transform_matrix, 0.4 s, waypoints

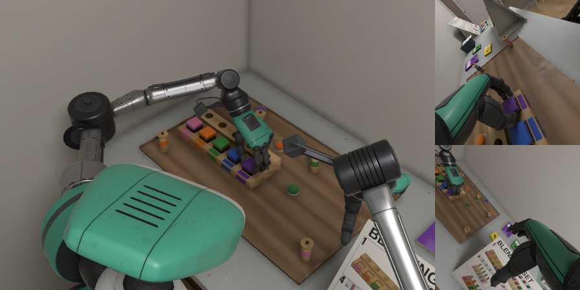R 418 -112 360, 0 -1 -100, 91 42 0, 96, tips 15 -12 123, 21 106 124, 4 106 125, -13 107 122, -28 104 102. L 528 311 59, -2 -1 -100, -13 99 -1, 32, tips 14 -22 124, 25 -69 125, 7 -69 125, -10 -43 56, -22 -42 51. Base. Camera -60 -443 1009, 40 61 -68, 83 -56 -2
right matrix: -0.416 0.910 0.002 0.418 0.909 0.416 -0.007 -0.112 -0.007 -0.001 -1.000 0.360; gripper: 0.096; thumb: 0.015 -0.012 0.123; index: 0.021 0.106 0.124; middle: 0.004 0.106 0.125; ring: -0.013 0.107 0.122; little: -0.028 0.104 0.102
left matrix: -0.992 -0.126 -0.015 0.528 -0.126 0.992 -0.013 0.311 0.017 -0.011 -1.000 0.059; gripper: 0.032; thumb: 0.014 -0.022 0.124; index: 0.025 -0.069 0.125; middle: 0.007 -0.069 0.125; ring: -0.010 -0.043 0.056; little: -0.022 -0.042 0.051
base: 0.000 0.000 0.000

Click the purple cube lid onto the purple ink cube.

right matrix: -0.416 0.909 0.001 0.418 0.909 0.416 -0.007 -0.112 -0.007 -0.002 -1.000 0.360
left matrix: -0.988 -0.153 -0.016 0.526 -0.152 0.988 -0.013 0.304 0.018 -0.011 -1.000 0.083; gripper: 0.051; thumb: 0.015 -0.013 0.124; index: 0.024 -0.080 0.125; middle: 0.006 -0.079 0.125; ring: -0.010 -0.042 0.060; little: -0.021 -0.041 0.054
